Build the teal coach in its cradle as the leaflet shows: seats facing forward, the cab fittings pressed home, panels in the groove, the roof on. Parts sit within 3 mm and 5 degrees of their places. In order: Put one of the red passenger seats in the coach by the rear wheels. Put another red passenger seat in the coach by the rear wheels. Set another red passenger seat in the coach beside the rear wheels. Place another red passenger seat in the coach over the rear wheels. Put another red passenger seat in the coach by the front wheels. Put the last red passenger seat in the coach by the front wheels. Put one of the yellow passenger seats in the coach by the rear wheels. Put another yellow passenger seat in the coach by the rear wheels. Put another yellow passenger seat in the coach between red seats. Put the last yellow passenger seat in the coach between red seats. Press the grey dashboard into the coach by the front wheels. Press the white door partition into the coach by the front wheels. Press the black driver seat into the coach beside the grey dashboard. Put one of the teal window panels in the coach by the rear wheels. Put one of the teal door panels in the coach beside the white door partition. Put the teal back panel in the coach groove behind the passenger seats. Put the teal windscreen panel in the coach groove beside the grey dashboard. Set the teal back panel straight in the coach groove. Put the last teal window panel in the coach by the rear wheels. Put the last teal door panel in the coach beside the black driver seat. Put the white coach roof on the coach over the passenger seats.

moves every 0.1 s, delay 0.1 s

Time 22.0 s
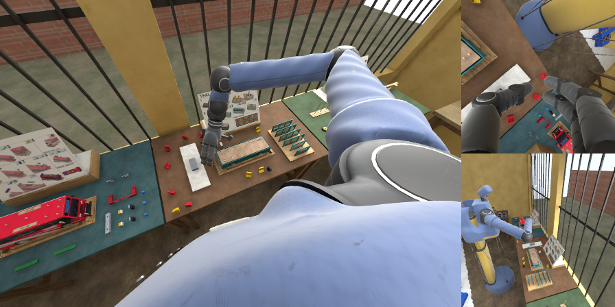C557 R471659342481590460477456413019t500479676i515520678m485520678e595573389 E473557

R483504485504494499500e470494510
R484503486504495499500e470492509
R485503487505495499500e470489509
R487504487505494498500e469491508
R489504488505495498500e470492506
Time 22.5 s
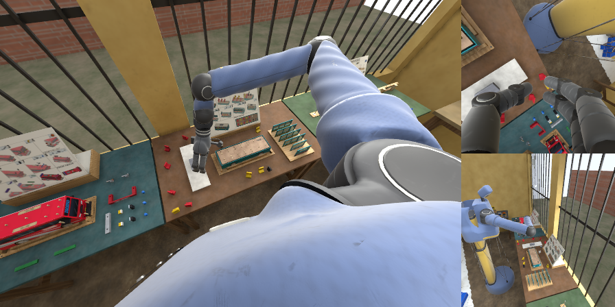C557 R462662335487593466486465408019t500479676i515520678m485520678e576568396 E473557

R489504488505495499500e474488506
R490503490505495499500e475489505
R492502491505496499500e475491503
R492503491505496499500e476489503
R493504492504495499500e476489502
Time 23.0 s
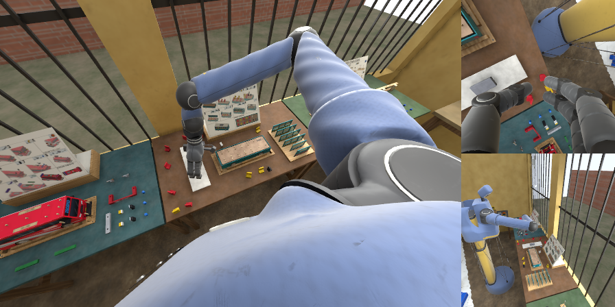C557 R458666330492596474493474404019t500479676i515520678m485520678e559563399 E473557

R494502493504496498500e478490502
R494501493504496499500e479490501
R495503493504496499500e482491501
R495501495505497499500e483489501
R497502495504497499500e482491501
